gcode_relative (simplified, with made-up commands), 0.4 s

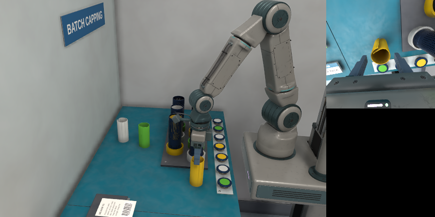R 367 141 127, -1 0 -100, -6 -100 0, 67. Base. Camera 369 1061 756, 13 -89 -43, -99 -14 0

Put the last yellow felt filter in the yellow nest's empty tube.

G91 G1 X0.0 Y0.2 Z-8.0
